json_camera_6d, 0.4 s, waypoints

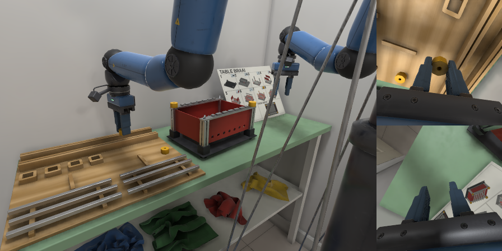R 403 -144 889, 0 94 35, -99 -5 12, 38. L -223 14 708, -1 94 35, -70 -26 67, 28. Base. Camera 362, 0 -94 -35
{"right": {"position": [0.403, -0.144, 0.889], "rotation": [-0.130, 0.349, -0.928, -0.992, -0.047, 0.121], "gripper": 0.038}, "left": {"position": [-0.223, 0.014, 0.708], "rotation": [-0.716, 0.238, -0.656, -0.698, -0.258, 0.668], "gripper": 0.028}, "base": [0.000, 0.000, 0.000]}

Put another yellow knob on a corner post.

{"right": {"position": [0.403, -0.144, 0.889], "rotation": [-0.130, 0.349, -0.928, -0.992, -0.047, 0.121], "gripper": 0.038}, "left": {"position": [-0.119, -0.080, 0.761], "rotation": [-0.401, 0.318, -0.859, -0.916, -0.142, 0.375], "gripper": 0.000}, "base": [0.000, 0.000, 0.000]}
